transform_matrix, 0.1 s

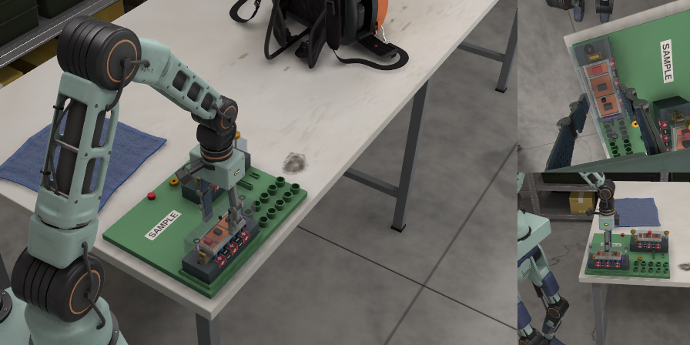R 412 170 986, 0 0 -100, -39 92 0, 56. Base. Camera -101 -791 2066, 40 64 -66, 84 -54 0
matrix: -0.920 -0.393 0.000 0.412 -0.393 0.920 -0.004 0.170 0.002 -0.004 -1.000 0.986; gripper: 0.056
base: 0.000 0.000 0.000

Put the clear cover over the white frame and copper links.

matrix: -0.920 -0.393 0.001 0.412 -0.393 0.920 -0.004 0.171 0.001 -0.004 -1.000 0.975; gripper: 0.054
